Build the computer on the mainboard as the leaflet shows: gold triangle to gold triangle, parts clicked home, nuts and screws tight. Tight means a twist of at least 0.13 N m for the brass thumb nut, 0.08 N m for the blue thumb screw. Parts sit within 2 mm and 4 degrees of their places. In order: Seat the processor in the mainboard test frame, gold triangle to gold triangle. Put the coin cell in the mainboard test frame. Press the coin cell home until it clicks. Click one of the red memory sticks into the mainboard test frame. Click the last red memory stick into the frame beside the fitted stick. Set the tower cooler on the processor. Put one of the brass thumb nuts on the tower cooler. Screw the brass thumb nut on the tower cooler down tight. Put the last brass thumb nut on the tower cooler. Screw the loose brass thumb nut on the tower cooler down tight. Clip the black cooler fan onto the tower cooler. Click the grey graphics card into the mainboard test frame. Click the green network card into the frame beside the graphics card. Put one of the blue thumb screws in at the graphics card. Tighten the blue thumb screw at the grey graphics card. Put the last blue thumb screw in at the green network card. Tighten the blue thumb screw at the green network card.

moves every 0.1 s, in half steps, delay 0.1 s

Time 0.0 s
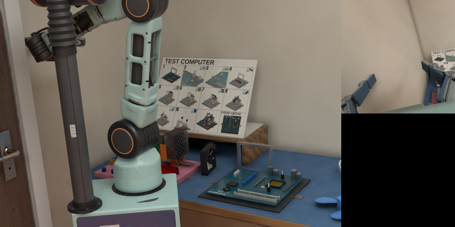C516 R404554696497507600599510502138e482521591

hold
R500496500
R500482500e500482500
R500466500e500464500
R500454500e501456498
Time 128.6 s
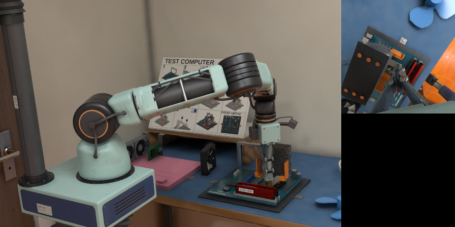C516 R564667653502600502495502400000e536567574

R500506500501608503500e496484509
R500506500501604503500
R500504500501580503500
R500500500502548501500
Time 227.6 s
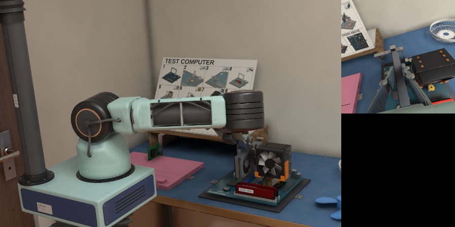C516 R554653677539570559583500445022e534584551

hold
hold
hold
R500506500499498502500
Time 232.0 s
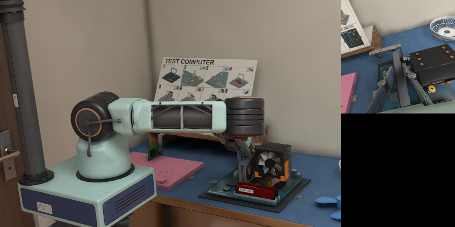C516 R554658677539571559583500445029e534587551

R492474489e495486491
R491470487
R492476489
R496486494
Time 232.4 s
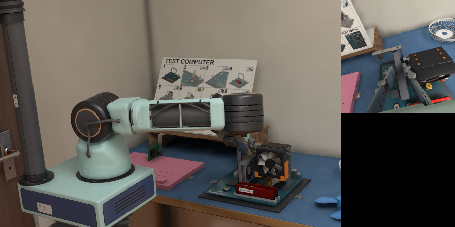C516 R552652675539571559583500445029e533583548

hold
hold
hold
R485494513
R465488525500500500495
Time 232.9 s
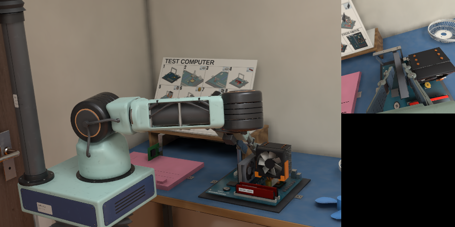C516 R552652675539571559583500445029e534583549

R443484543e516510550
R426486555503500499500
R418490562
R416492563503502499500
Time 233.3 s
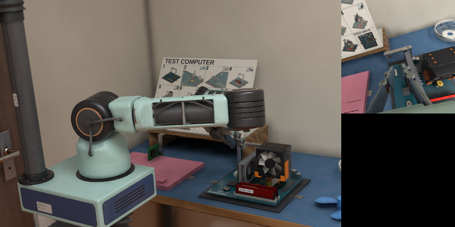C516 R538648685539570560583501445024e537585563

R416494563e511516601
R416496563503500499500e505520603
R416498561e498512604
R416500563e492510607
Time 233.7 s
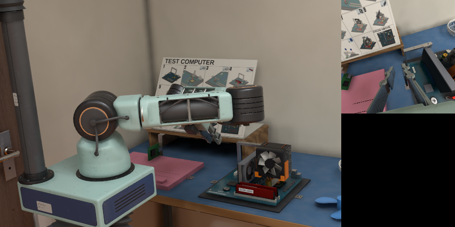C516 R520647699540569561583501444024e538588586

R416500563502500501500
R416502563
R416502561503500499500e466518606
R416504563e462522600
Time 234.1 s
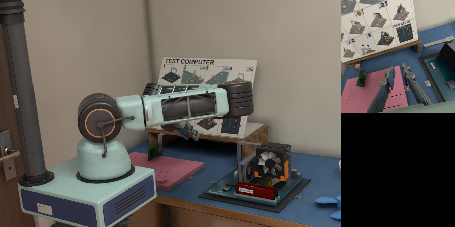C516 R501647713540568561583501444024e532591610

R416508561
R418510562503500499500
R416510563
R417514560e441518580
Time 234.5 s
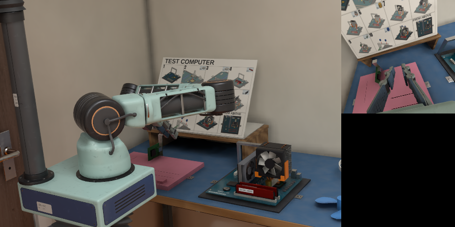C516 R483649727541567562583501444024e520593631

R426518555504498500500e440524568
R437520547
R455518533
R472516522
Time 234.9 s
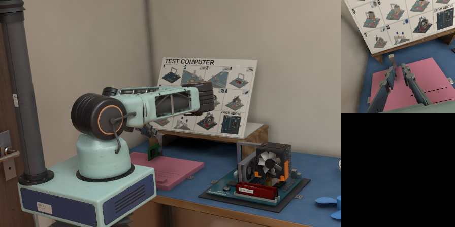C516 R467653738541566563583502444024e509597644

R487510509
hold
R500498500
hold
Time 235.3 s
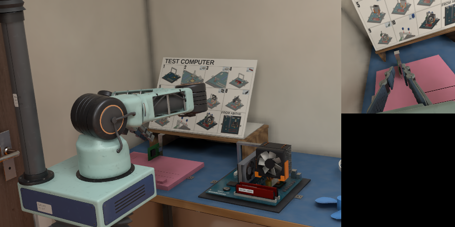C516 R465655740541566563583502444024e507598645

hold
hold
R504514506
R506530510
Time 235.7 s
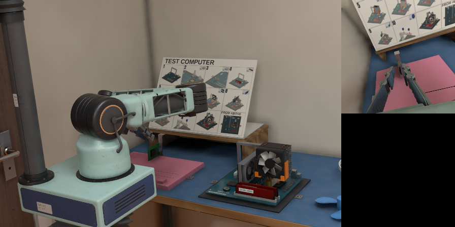C516 R465656740541566564583503444024e507598645

R507540512
R507540512
R507534512
R506526510
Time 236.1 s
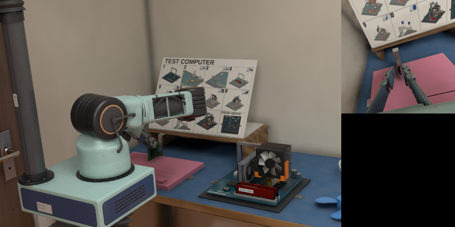C516 R467664743541566564583502444024e506602645

R505524507499500502500
R504522506
R504520506
R505516504e499516497
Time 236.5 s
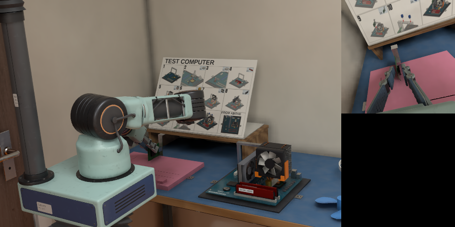C516 R468669745540566563583503444024e505604646

R503510504
hold
hold
R500500500500500500476
hold
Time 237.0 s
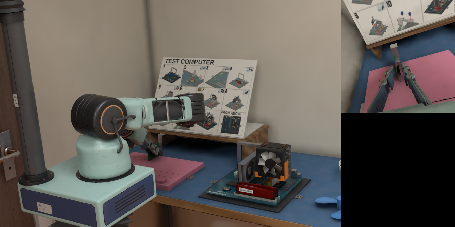C516 R468670745540566563583503444024e505606645

hold
hold
hold
hold
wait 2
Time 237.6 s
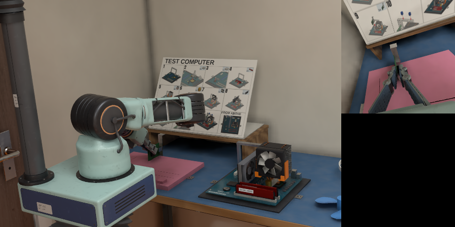C516 R468670745540566563583503444008e505606645

hold
hold
hold
hold
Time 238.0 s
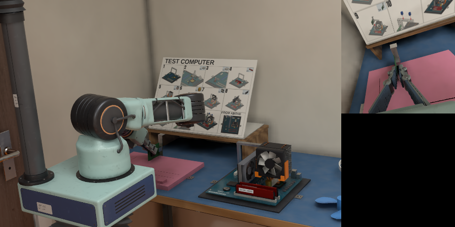C516 R468670745540566563583503444007e505606645

R500488500
R501476498
R507466490
R517462479
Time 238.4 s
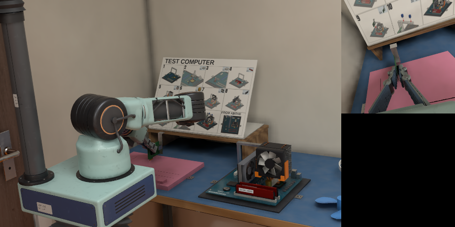C516 R468667745540566563583503444007e507603645

R536464458501500498500
R555472438
R568480429
R573488429e560490423
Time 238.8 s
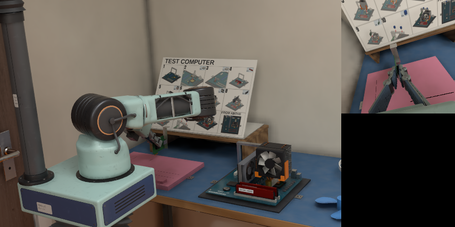C516 R477660734540565564583503445007e518598633

R576494431499502497500e556494418
R580496432
R580498437
R582500438498500499500
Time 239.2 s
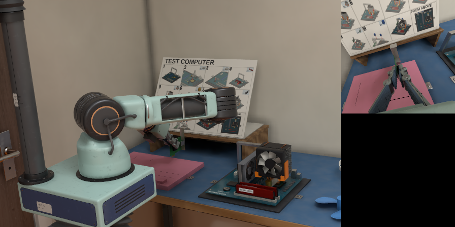C516 R494658719541565564583502444007e530596614

R583500440
R584502443e528488402
R588504447
R589504450499500497500
